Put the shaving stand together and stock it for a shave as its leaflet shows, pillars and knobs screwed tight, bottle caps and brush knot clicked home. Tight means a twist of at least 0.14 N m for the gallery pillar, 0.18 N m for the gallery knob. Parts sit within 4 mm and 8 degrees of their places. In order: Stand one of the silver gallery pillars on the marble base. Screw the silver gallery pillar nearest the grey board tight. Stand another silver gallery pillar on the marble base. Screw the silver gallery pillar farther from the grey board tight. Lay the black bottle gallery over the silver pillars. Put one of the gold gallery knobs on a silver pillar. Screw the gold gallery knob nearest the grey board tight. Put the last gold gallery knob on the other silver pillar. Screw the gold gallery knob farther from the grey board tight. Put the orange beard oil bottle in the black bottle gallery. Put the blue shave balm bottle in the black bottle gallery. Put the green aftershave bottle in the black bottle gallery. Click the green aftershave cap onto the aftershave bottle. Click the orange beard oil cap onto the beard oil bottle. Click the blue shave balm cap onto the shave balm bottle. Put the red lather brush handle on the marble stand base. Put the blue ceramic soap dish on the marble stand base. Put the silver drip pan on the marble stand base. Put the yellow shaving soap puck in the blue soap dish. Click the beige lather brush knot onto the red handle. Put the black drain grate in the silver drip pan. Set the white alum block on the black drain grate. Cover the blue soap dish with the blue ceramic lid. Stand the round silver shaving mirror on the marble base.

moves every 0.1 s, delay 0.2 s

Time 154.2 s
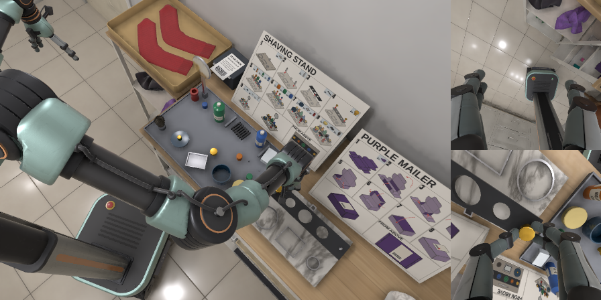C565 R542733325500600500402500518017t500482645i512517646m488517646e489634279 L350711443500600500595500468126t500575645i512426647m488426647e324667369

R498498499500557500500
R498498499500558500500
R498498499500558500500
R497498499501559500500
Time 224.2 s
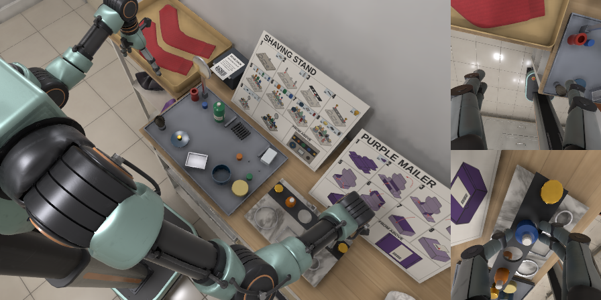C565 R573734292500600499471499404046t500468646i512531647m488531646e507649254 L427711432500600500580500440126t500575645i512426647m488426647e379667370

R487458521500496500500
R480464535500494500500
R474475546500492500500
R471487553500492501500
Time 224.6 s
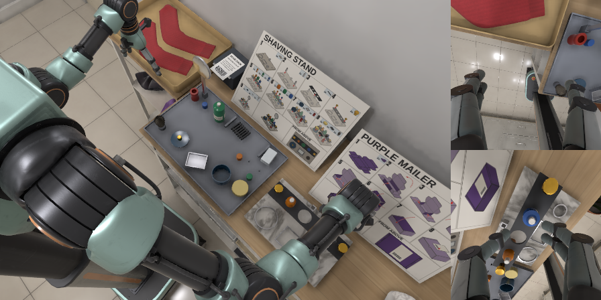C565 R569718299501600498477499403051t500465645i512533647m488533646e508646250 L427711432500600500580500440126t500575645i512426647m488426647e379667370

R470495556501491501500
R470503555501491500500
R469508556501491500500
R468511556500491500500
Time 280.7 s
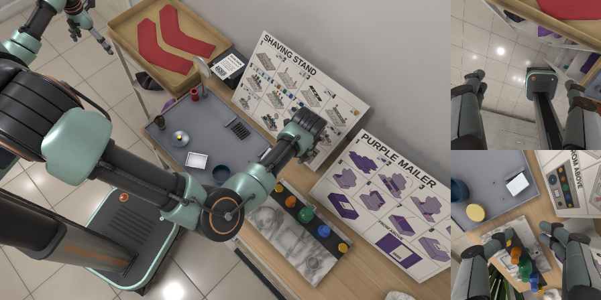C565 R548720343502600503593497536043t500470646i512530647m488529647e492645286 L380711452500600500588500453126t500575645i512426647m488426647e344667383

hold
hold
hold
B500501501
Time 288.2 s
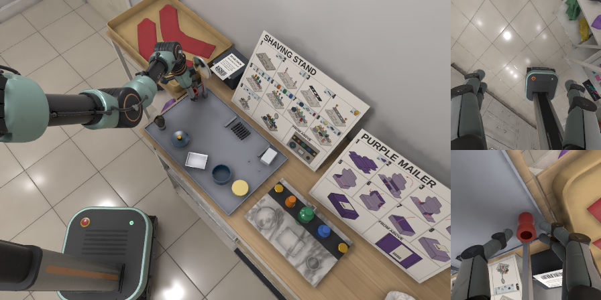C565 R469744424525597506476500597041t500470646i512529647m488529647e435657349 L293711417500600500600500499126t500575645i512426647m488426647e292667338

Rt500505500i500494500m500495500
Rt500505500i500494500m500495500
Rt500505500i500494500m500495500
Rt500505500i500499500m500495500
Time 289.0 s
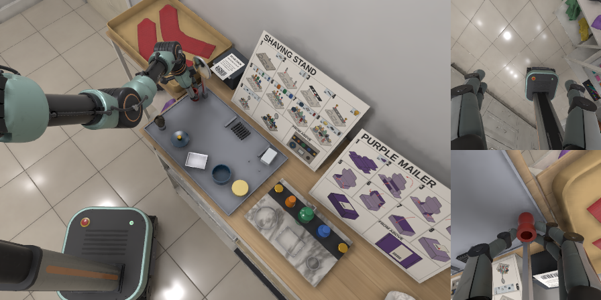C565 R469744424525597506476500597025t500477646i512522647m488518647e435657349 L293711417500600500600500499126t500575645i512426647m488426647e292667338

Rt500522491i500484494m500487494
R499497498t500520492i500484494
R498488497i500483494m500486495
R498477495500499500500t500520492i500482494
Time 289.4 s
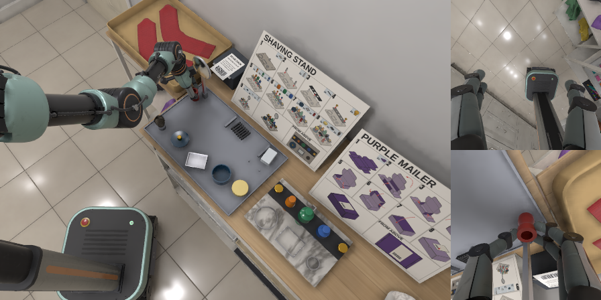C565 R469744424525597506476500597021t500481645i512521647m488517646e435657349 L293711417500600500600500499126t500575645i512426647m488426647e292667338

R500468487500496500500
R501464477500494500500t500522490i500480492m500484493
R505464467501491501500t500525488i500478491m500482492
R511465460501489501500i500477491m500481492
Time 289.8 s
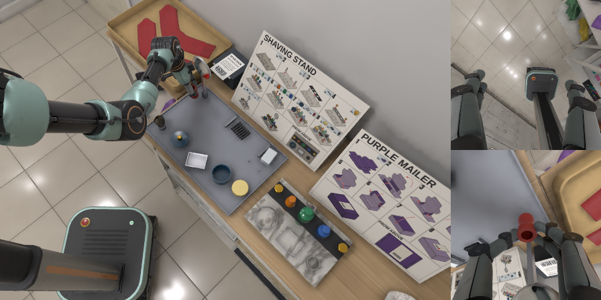C565 R469733419525597508471500596021t500481645i512521647m488517646e439661337 L293711417500600500600500499126t500575645i512426647m488426647e292667338

R520468456500488500500
R527472457500487500500
R534476462500488501500
R540479467500489501500
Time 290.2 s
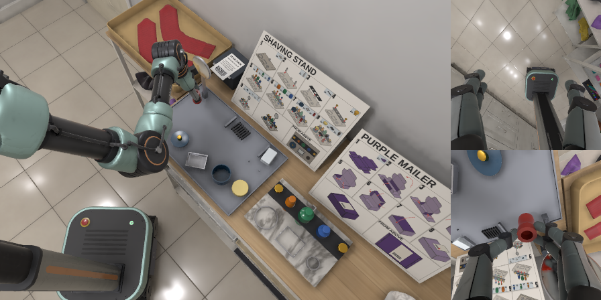C565 R477719402523597513455499589020t500481645i512520647m488517646e458655315 L293711416500600500600500499126t500575645i512426647m488426647e292667338

R538483476500491501500
R531488485500495500500
R519493493500498500500
R507496497
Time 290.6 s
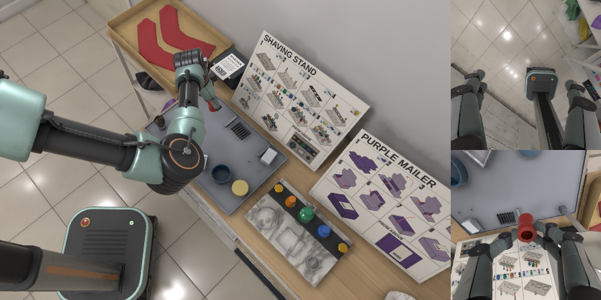C565 R492713392520597516444498583020t500481645i512520647m488517646e476635306 L293711416500600500600500499126t500575645i512426647m488426647e292667338

hold
hold
hold
R500499498 B500498495
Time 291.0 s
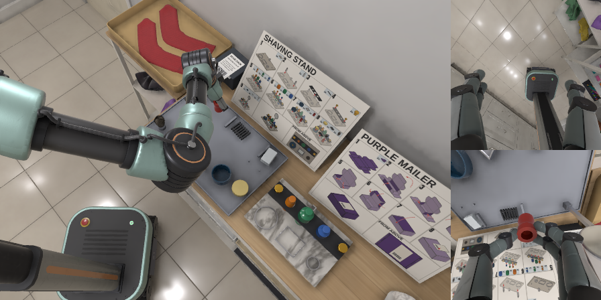C565 R494712391520597516443498582020t500481645i512520647m488517646e478633306 L293711417500600500600500499126t500575645i512426647m488426647e292667338

B500493483
B501487467
B501481453
B501475441
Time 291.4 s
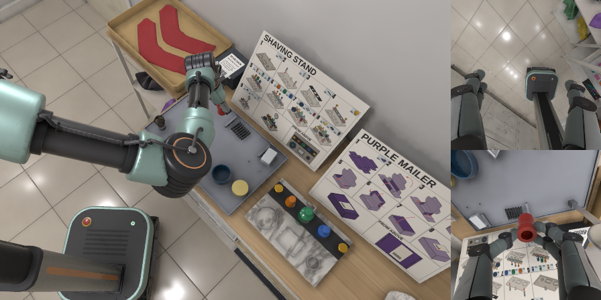C565 R500712384521597515448499585020t500481645i512520647m488517646e481633300 L300711419500600500600500494126t500575645i512426647m488426647e297667341

B500472434
B500470429
R499498498 B500470426
B500471429
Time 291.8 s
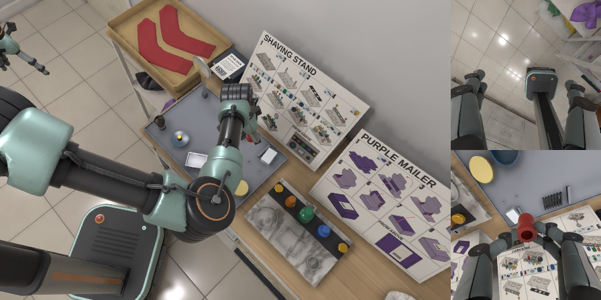C565 R527713354523597510464498593020t500481645i512520647m488517646e491633274 L338711426500600500597500476126t500575645i512426647m488426647e318667350

B500474437
B500478446
B501484459
B501489472
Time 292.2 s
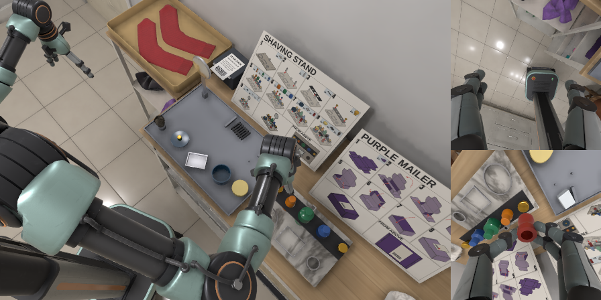C565 R547713319524597506483498598020t500481645i512520647m488517646e496632248 L374711425500600500591500458126t500575645i512426647m488426647e340667354

hold
hold
hold
hold
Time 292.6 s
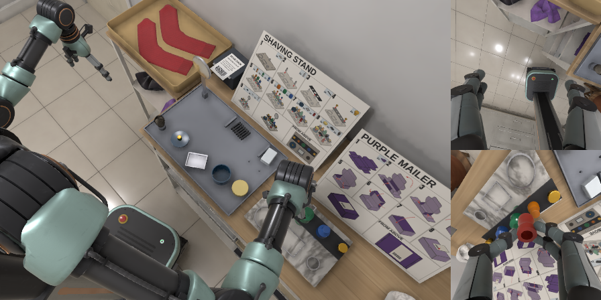C565 R550713309525597505488498599020t500481645i512520647m488517646e497633241 L383711424500600500589500453126t500575645i512426647m488426647e346667355

hold
hold
hold
hold
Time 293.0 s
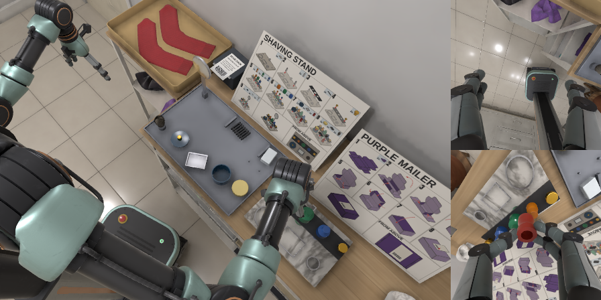C565 R550712310525597505487498599020t500481645i512520647m488517646e496633241 L383711424500600500589500454126t500575645i512426647m488426647e346667355

hold
hold
R508491498
R521485496500499500500
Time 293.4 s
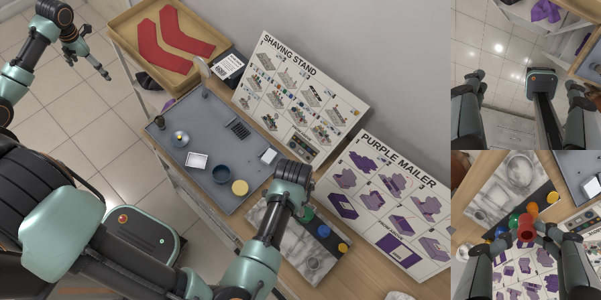C565 R550712310525597505487498599020t500481645i512520647m488517646e497633241 L383711424500600500589500454126t500575645i512426647m488426647e346667355

R538485490500498500500
R549489483500498500500
R547493474501497500500
R537499465501497500500
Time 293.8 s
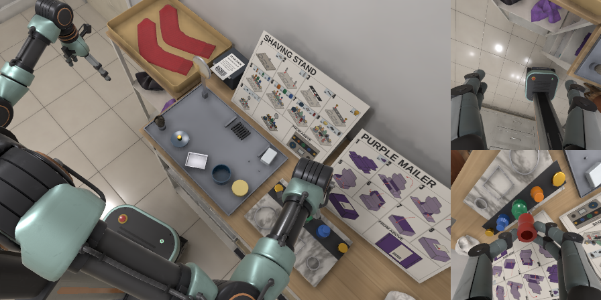C565 R565708306524597505485498599020t500481645i512520647m488517646e501629244 L383711424500600500589500454126t500575645i512426647m488426647e346667355

R522506456500497499500
R506511451500497499500
R491517450500496499500
R481522452500497500500
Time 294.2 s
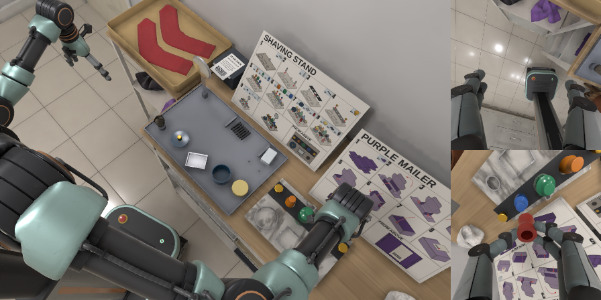C565 R576710289524597507481498598020t500481645i512520647m488517646e503622241 L383711424500600500589500454126t500575645i512426647m488426647e346667355

R476528461500497500500
R478533470500498500500
R484535481
R493531492
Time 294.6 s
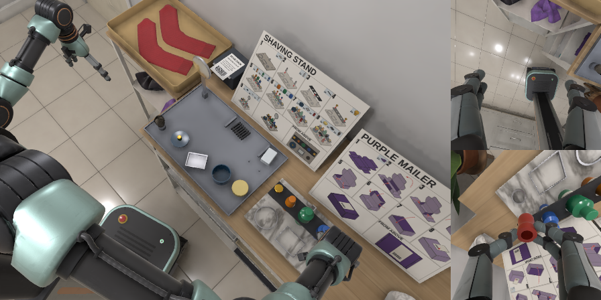C565 R568722272524597508477498597020t500481645i512520647m488517646e501617234 L383711424500600500589500454126t500575645i512426647m488426647e346667355

R497520498
R497508500
R498500500
hold
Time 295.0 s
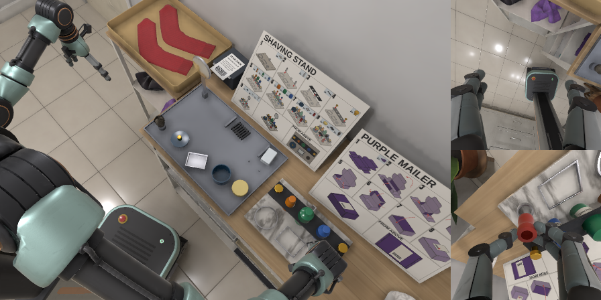C565 R566732270523597508477497597020t500481645i512520647m488517646e495628235 L383711424500600500589500454126t500575645i512426647m488426647e346667355

hold
hold
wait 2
R501506499499500504500
R502514499498500507500
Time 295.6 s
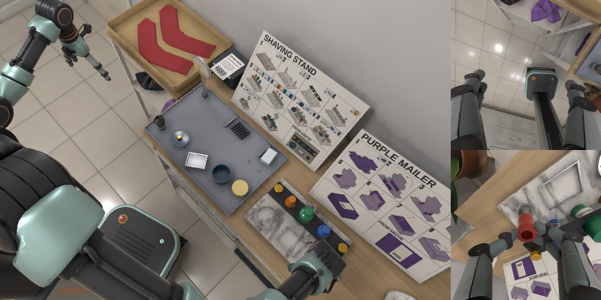C565 R566732270524597508477498597020t500481645i512520647m488517646e495628235 L383711424500600500589500454126t500575645i512426647m488426647e346667355

R500515501499500506500
R499509501
R498505499
R497505499
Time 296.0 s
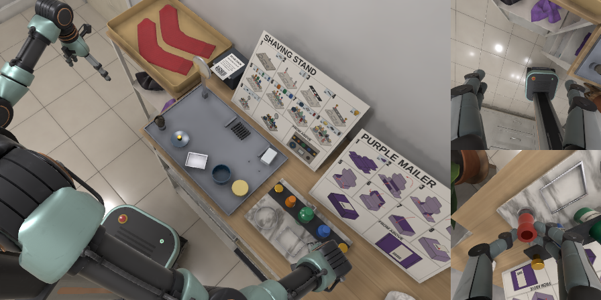C565 R567737270516598507477497597020t500481645i512520647m488517646e494637243 L383711424500600500589500454126t500575645i512426647m488426647e346667355

R498505499
R499504500
R499504500
R499504500
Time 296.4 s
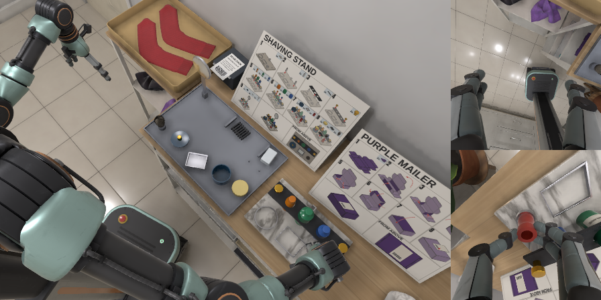C565 R567740270516598507477497597020t500481645i512520647m488517646e494639245 L383711424500600500589500454126t500575645i512426647m488426647e346667355

R499502499
hold
hold
hold
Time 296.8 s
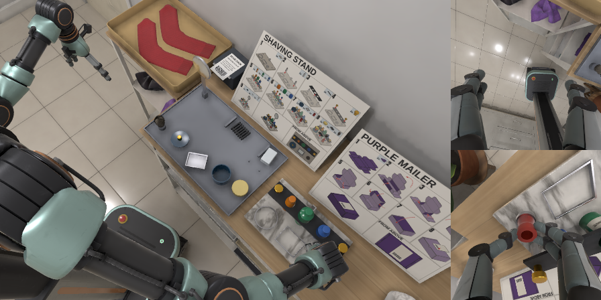C565 R567742270516598507477497597020t500481645i512520647m488517646e493640246 L383711424500600500589500454126t500575645i512426647m488426647e346667355

R498499500t500513496i500488496m500490497
Rt500499500i500499500m500499500
Rt500499500i500501500m500501500
Rt500498500i500503500m500503500
Rt500497500i500504500m500504500
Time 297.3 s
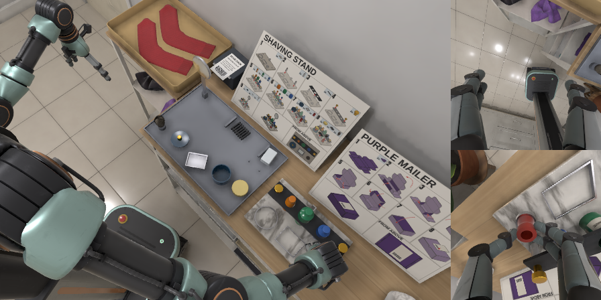C565 R567742270517598506477498597024t500479645i512521647m488518646e493640246 L383711424500600500589500454126t500575645i512426647m488426647e346667355

Rt500494500i500506500m500508500
Rt500493500
Rt500496500i500503500
Rm500503500
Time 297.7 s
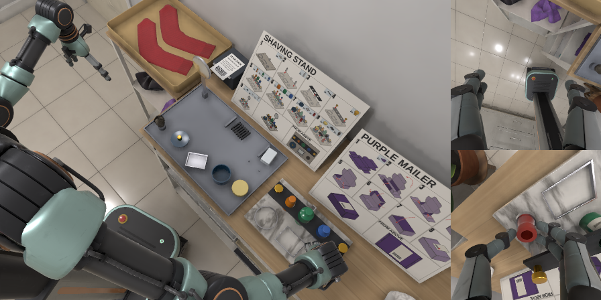C565 R567742270516598506477498597035t500473645i512527647m488525646e493640246 L383711424500600500589500454126t500575645i512426647m488426647e346667355

hold
R498491500t500492500i500508499m500509500
R496479502t500484500i500516499m500517500
R488471511t500481500i500518500m500518500
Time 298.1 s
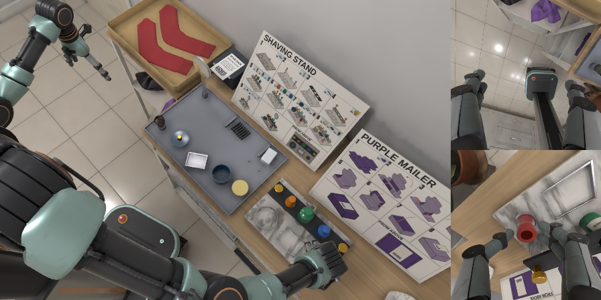C565 R566741271516598506477498597041t500470645i512529647m488529646e493640245 L383711424500600500589500454126t500575645i512426647m488426647e346667355

R475471523500499501500t500487500i500513500m500513500
R463475534500499503500
R457482542499500504500
R454490547499500504500
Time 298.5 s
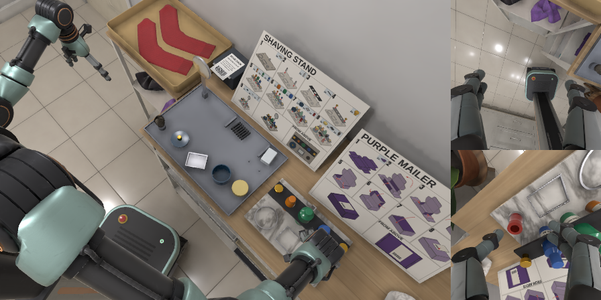C565 R557730279515599506476498597076t500453646i512546647m488546647e496628235 L383711424500600500589500454126t500575645i512426647m488426647e346667355

R453495548499500504500
R454498547499500504500
R453501547499500504500
R453504547499499503500
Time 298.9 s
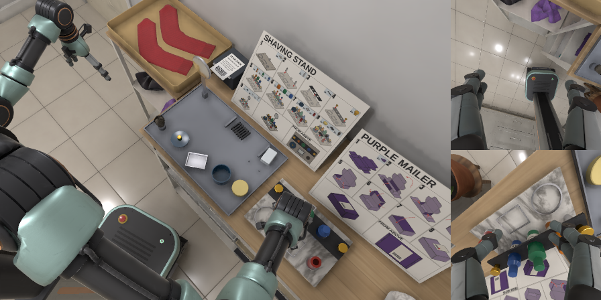C565 R538728299510599504476498597077t500452646i512547647m488547647e492635237 L383711424500600500589500454126t500575645i512426647m488426647e346667355

R453505547499499503500
R453507548499500504500
R454509547498500504500
R454511546
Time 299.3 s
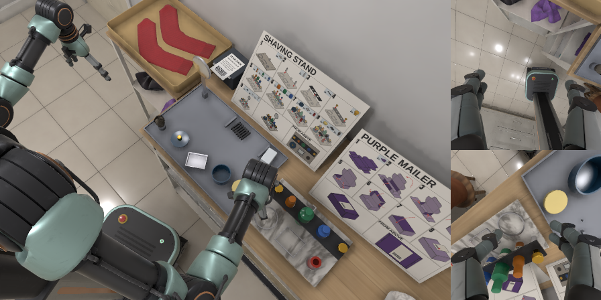C565 R519730319505600502476499597077t500452646i512547647m488547647e478655249 L383711424500600500589500454126t500575645i512426647m488426647e346667355

R454513546499500502500
R460515540499500502500 L499499499
R470515529
R480512518500499501500
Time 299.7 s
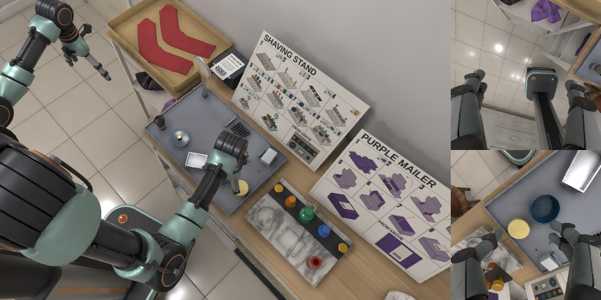C565 R500736338501600500476500597077t500452646i512547647m488547647e461668269 L383711424500600500589500454126t500575645i512426647m488426647e346667355

R492505507
R499500501
hold
hold
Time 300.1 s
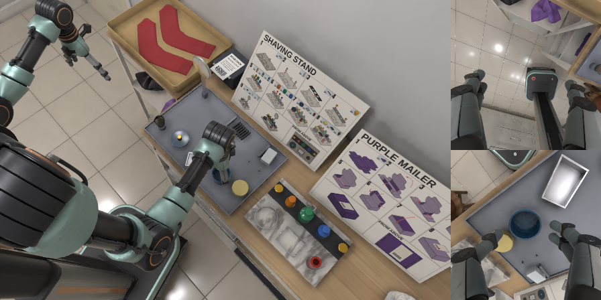C565 R495739343500600500475500597077t500452646i512547647m488547647e456669274 L383711424500600500589500454126t500575645i512426647m488426647e346667355

hold
hold
hold
hold
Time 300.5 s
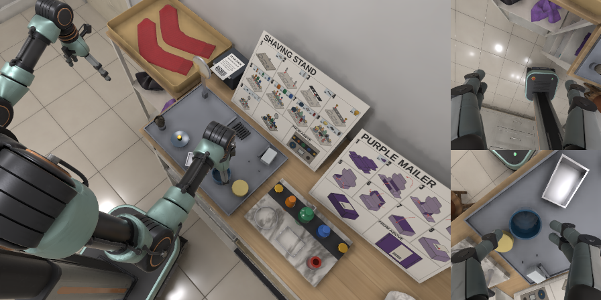C565 R495739343500600500475500597077t500452646i512547647m488547647e456669274 L383711424500600500589500454126t500575645i512426647m488426647e346667355

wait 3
R500500499
hold
R500499499
hold
hold
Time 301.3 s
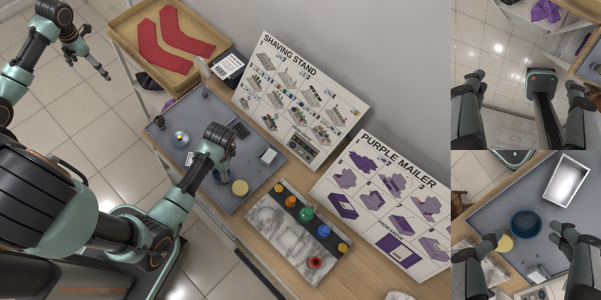C565 R496740343500600500475500597077t500452646i512547647m488547647e456669274 L383711424500600500589500454126t500575645i512426647m488426647e346667355

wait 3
R499508500500501500500
R500517500500502500500
R499520500
R499517500
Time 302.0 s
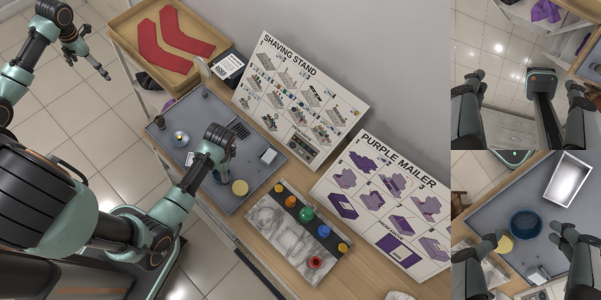C565 R496743343500600500476500597077t500452646i512547647m488547647e456669275 L383711424500600500589500454126t500575645i512426647m488426647e346667355

R499511500
R500505499
hold
hold
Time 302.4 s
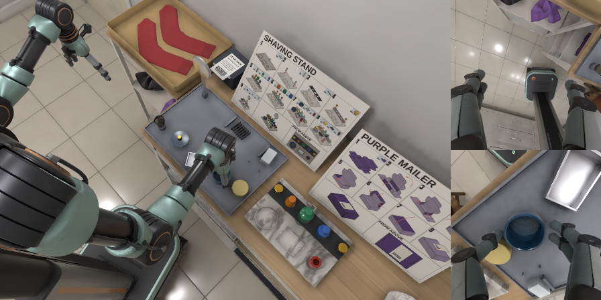C565 R496749343500600500476500597077t500452646i512547647m488547647e456670277 L383711424500600500589500454126t500575645i512426647m488426647e346667355

hold
Rt500505500i500495500m500495500
hold
Ri500495500m500495500
Rt500504500i500495500m500495500
Rt500504500i500495500m500495500
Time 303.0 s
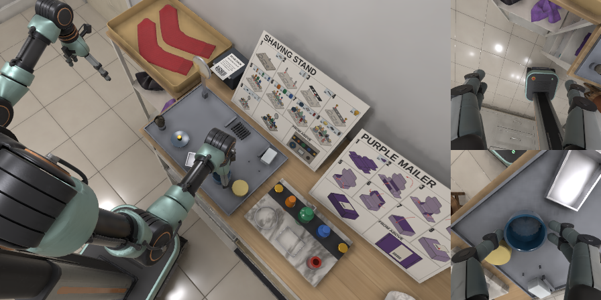C565 R496749343500600500476500597070t500456646i512543647m488543647e456670277 L383711424500600500589500454126t500575645i512426647m488426647e346667355

Rt500504500i500495500m500495500
Rt500499500i500495500m500495500
Rt500504500i500497500m500497500
Rt500516498i500489499m500489499
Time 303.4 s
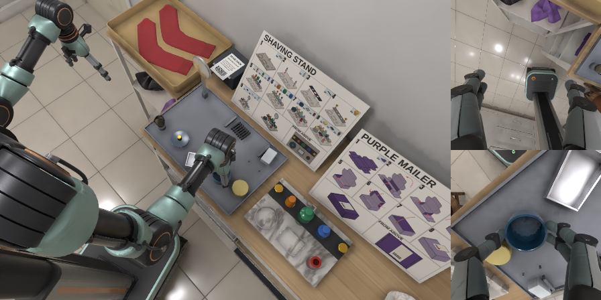C565 R496749343500600500476500597063t500458646i512538647m488538647e456670277 L383711424500600500589500454126t500575645i512426647m488426647e346667355

Rt500527494i500482497m500483497
R500494499t500530492i500479495m500479495
R501485497500499500500t500530492i500477495m500477495
R509478490500498500500t500529492i500476495
R520476479500496500500
